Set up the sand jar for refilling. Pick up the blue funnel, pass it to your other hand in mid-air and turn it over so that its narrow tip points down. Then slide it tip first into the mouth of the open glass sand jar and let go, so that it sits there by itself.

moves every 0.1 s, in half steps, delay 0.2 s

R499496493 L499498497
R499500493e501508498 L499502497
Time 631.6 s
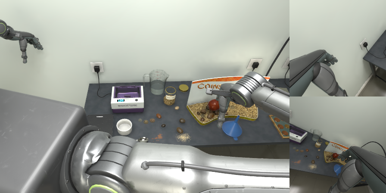C545 R577648377500600500525500597114t518487647i525624648m505625649r485625645l467623622e593567273 L347661491500600500475500403114t518513647i525376648m505376649r485375645l467377622e304648400

R499508493e501516498 L499510497e506512502
R501520494e501526498 L499522497e506524502
R501532494e501540498 L499534497e506538502
R501546494e507572494 L498548499e506550502
R499558493e511606489 L498558499e504558500
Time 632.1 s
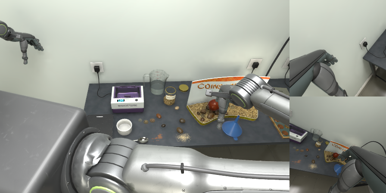C545 R577650377500600500525500597114t518487647i525624648m505625649r485625645l467623622e594569273 L347664491500600500475500403114t518513647i525376648m505376649r485375645l467377622e304650400

R498558495e511608489 L499560497e504560500
R500556496e507596494 L499558497e504560500
R501556494e506582496 L499558497e506560502
R499554493e503576497 L499556497e506558502
R498550495e503566499 L499552497e506554502
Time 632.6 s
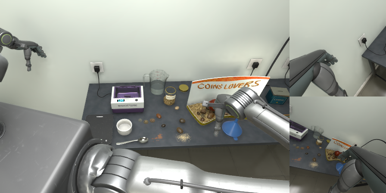C545 R577663377500600500525500597114t518487647i525624648m505625649r485625645l467623622e595586271 L347676491500600500475500403114t518513647i525376648m505376649r485375645l467377622e305661400

R500548496e503562499 L499550497e506554502
R500546496e500554500 L499548497e503552503
R500548496e500556500 L498548499e503554503
R500552496e503566499 L498552499e506556502
R498554495e503566499 L498554499e506558502
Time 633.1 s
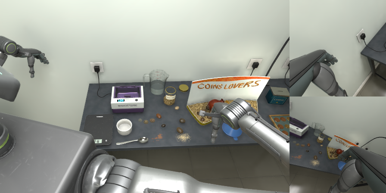C545 R577674377500600500525500597114t518487647i525624648m505625649r485625645l467623622e595598271 L347688491500600500475500403114t518513647i525376648m505376649r485375645l467377622e305673400

R501554494e503566499 L499556497e504558502
R501550494e501560498 L499552497e504556502
R501548494e503562499 L499552497e504554502
R498546495e503560499 L499548497e504552502
R498548495e503560499 L499548497e506552502
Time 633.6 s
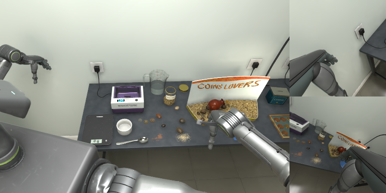C545 R577686377500600500525500597114t518487647i525624648m505625649r485625645l467623622e595610271 L347699491500600500475500403114t518513647i525376648m505376649r485375645l467377622e305684400

R500546496e500552500 L498548499e503552503
R500540496e493524506 L498542499e504548506
R500530496e489494511 L498532499e501540507
Re492490508
hold
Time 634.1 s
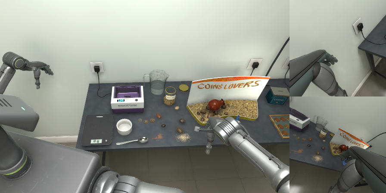C545 R577696377500600500525500597114t518487647i525624648m505625649r485625645l467623622e595619272 L347710491500600500475500403114t518513647i525376648m505376649r485375645l467377622e305695400

L499500497
hold
hold
hold
R519500506507504499500t500501500i500499500m500499500r500499500
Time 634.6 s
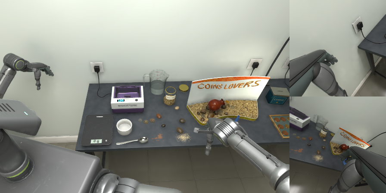C545 R577698377500600500525500597114t518487647i525624648m505625649r485625645l467623622e593617273 L347711491500600500475500403114t518513647i525376648m505376649r485375645l467377622e304698401

R540502519513508499500t500504501i500496501m500496500r500496500l500497502
R562508533518512499500t500507501i500493501m500493500r500493500l500495503
R576512541520516500500t500509501i500491500m500490500r500490500l500492504
R587516550520520498500t500510500i500490500m500489500r500490500l501492504
R597520559520522498500t500511500i500490500m500489500r500489500l501492504
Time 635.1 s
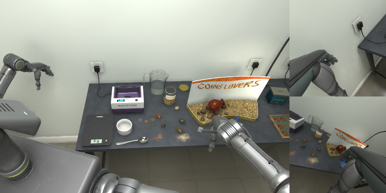C545 R584698382500600507530493595108t518493648i525618650m505619649r485619645l467619624e595625271 L347711491500600500475500403114t518513647i525376648m505376649r485375645l467377622e304698400

R602526567518524499500t500502500i500499500m500499500r500494500l500496502
R603530574515526500500t500515501i500492501m500496500r500494500l500496502
R601534578511528500500t500502500i500499500r500499500
R597534583506528501500t500502500i500497500m500495500r500498500
R595534588500530500500t500500499m500498500
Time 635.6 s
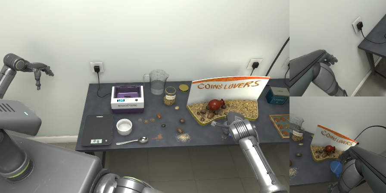C545 R605703396502598519545482587082t518508649i525606650m505609649r485607645l467608629e597660275 L347711491500600500475500403114t518513647i525376648m505376649r485375645l467377622e304698400

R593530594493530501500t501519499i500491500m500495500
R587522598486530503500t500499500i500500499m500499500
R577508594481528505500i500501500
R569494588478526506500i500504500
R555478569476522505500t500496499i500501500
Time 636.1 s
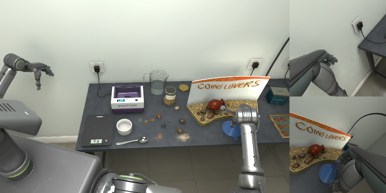C545 R626710416503599515563487576071t518514649i525602649m505604649r485606645l468606630e592685303 L348711491500600500475500403114t518513647i525376648m505376649r485375645l467377622e304698400

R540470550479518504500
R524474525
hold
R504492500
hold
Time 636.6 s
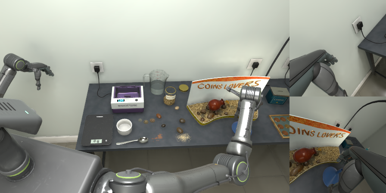C545 R635707428499600501573500568080t518507648i525605649m505604649r485606645l468606630e585683334 L347711491500600500475500403114t518513647i525376648m505376649r485375645l467377622e304698400

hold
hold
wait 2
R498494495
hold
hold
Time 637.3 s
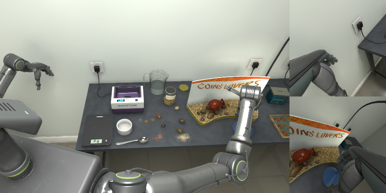C545 R636707428500600501573500568080t518507648i525605649m505604649r485606645l468606630e585682335 L347711491500600500475500403114t518513647i525376648m505376649r485375645l467377622e304698400

hold
R499498497
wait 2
R520498498
R540498498
R557498498498500499500
R561498500
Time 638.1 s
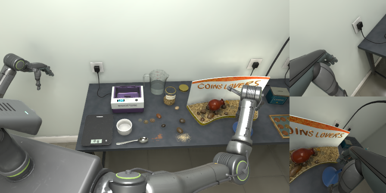C545 R637707427500600500573500568080t518507648i525605649m505604649r485606645l468606630e585682335 L347711491500600500475500403114t518513647i525376648m505376649r485375645l467377622e304698400

R561498500
R557496498
R540496498
hold
hold
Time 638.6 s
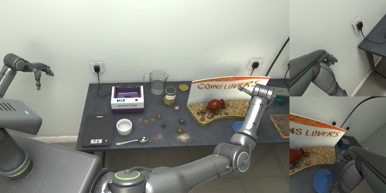C545 R650707428500600499573501568080t518507648i525605649m505604649r485606645l468606630e586675340 L347711491500600500475500403114t518513647i525376648m505376649r485375645l467377622e304698400

hold
hold
hold
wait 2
R496498498
hold
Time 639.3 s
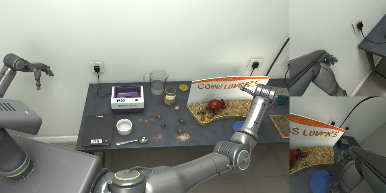C545 R652707428500600500573500568080t518507648i525605649m505604649r485606645l468606630e586673341 L347711491500600500475500403114t518513647i525376648m505376649r485375645l467377622e304698400

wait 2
R499526497t500503500i500498500m500498500r500498500l499500500
R497556497t500507500i500495500m500495500r500495500l500497500
R497580497499502502500t500510500i500492500m500491500r500492500l500493500
R498582499t500511500i500490500m500490500r500490500l500492499
R499568497502500501500t500511500i500489500m500489500r500489500
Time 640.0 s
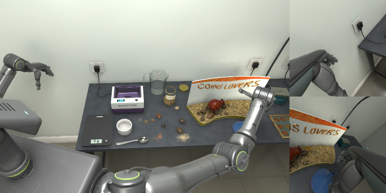C545 R652712428500600499573500568072t518511648i525601649m505601649r485602645l468602631e585675341 L347711491500600500475500403114t518513647i525376648m505376649r485375645l467377622e304698400

R497550497t500510500i500489500m500489500r500489500l499495499
R497524497t500509500i500489500m500489500r500489500l499493500
R497510497t500509500i500489500m500489500r500489500l500491500
Rt500509500i500489500m500489500r500489500l500490500
Rt500509500i500489500m500489500r500489500l500489500
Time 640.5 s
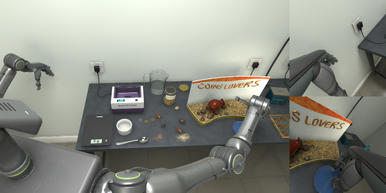C545 R652725428500600500573500568040t518527648i525584649m505584649r485585645l467590630e583681341 L348711491500600500475500403114t518513647i525376648m505376649r485375645l467377622e304698400

Rt500509500i500489500m500489500r500489500l500489500
Rt500510500i500494500m500494500r500495500l500489500
Rt500503500i500498499m500499499r500495500l500495500
Rt500501499i500497499m500499499r500493500l500495500
Ri500496499l500493500 Li501500500m501500500r500515501l500504502
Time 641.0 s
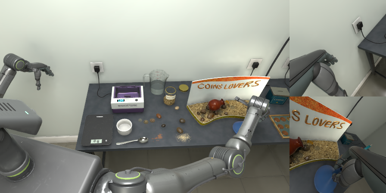C545 R652725428500600500573500568012t518540648i525570650m505569649r485571645l467573630e583681341 L347711491500600500475500403114t518513647i525376648m505376649r485375645l467377622e304698400

Rt500502499i500495499m500497500r500495500l500492500 Li502500500r500546492l503532508
Ri500497499l501495500 Li503500500m502500500r502572461l507566492
Ri500498500 Lm502500500r503559441l509570458
Lr503528449l505541444
Rt501504499r500499500 Lr501505475l502510461
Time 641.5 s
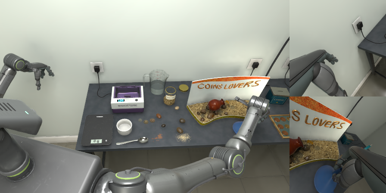C545 R652725428500600500573500568011t518538648i525568649m505567649r485563645l467565630e583681341 L347711491500600500475500403114t518513647i528376649m506376649r486439622l471430624e304698400

Rm500499500l500499500 Ll499497486
Rt501505499i500497499m500498500 Lt500499500i500502501m500501500r500499494l500499494
R497488497506500502500t501511497i499493498m500496499 L513492499500502496500t500496501i500507501m500504500
R497476497512500507500t502518495i499490497m500495498 L535484500499502487500t500493501i500510501m500508500
R492456494522500514500t502518494i499490496 L565470500499504478500t500491501i500511500m500510500
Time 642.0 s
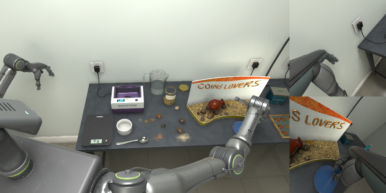C545 R652725428500600500573500568010t518539647i525568649m505567649r485562645l467564630e583681341 L348711491500600500475500403114t518512647i528377649m507376649r488452581l474453572e304698400

R483438493531498520500i499488496m500494498r500498500l500499500 L590460499498506469500t500490500i500510499m500510500
R469420491535498524500 L607452500498506464500t500489500i500510500m500510500
R456410490539498525500t501516495m501493497 L614450499499506462500t500489500i500510500m500511500
R443402491539498525500i499486495 L616450499497506462500t500489500i500510500m500511500
R431398492539498525500 L616450499497508462500t500489500i500510500m500511500
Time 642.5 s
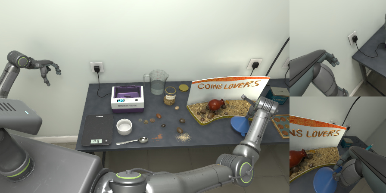C545 R648714428488598518573496568007t519542647i525568650m504566649r485561645l467563630e587680332 L365704491518598498472504404086t518497648i528395649m507391649r488452579l474454571e309698404

R422396495539496525500 L616448499497508462500t500490500i500511500m500511500
R415396496537496525500 L614450497499506462500t500490500i500511500m500511500
R411400499535496524500 L615448495499506462500t500490500i500505500m500511500
R409402500534496523500 L615450495499506462500t500491500i500505500m500505500
R405404503534498523500 L615448495499506462500t500497500i500504500m500505500
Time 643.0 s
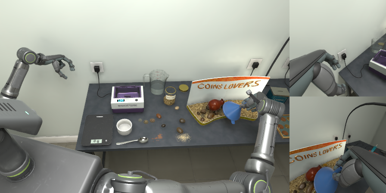C545 R633693428472586544573490567007t518541647i525568650m505565649r485560645l467563630e593677314 L391694491544590495469510406053t518481648i528412649m507409649r488452579l474454571e321699411

R402406506534498523500 L613448494498506464500t500497500m500503500
R398410509534498523500 L613448494498506464500t500496499i500503499m500503499
R398412511533496520500 L613446494498506464500t499500500i500501500m500501500
R397416512533496520500 L614448492498506464500t500499500
R395418516531496520500 L615446490498506464500t501490498i500505499m500505499r500500498l501499499
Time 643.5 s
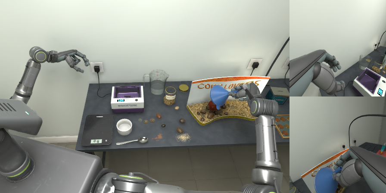C545 R612673430459567562575486565007t518541647i525568650m505565649r485560645l467563630e596672301 L417682490565575491468517407039t518473648i528417649m507416649r488452579l474454571e336702416

R394422520533496520500 L615446490498506464500t500499500i500499500m500501500r500501500l501500500
R392424524533496520500t500513496i499489496m500495497 L615446490498506464500t500501500m500499500r500500501
R391430527533498520500t500512496i499490496 L613446490498506464500i500497501r500500501l500500501
R389434531533498520500t500511497m500496498 L614446488498506464500
R388438537533498520500 L614444488497506466500
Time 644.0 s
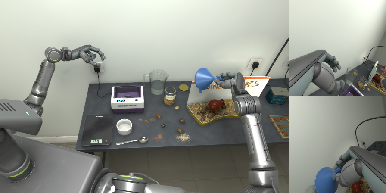C545 R590656435450545574576482563008t518541647i525568650m505565649r485560645l467563630e596671299 L443670489582556486468524408037t518471648i528417649m507417649r488452579l475454571e354704418

R388444543534496521500i500491497 L614444488499504467500
R387452550534496521500 L615444486499504467500
R387462556535496524500 L615446486499504467500
R388472563535498524500 L611446484498506469500
R393482567536498522500 L608446485498504469500
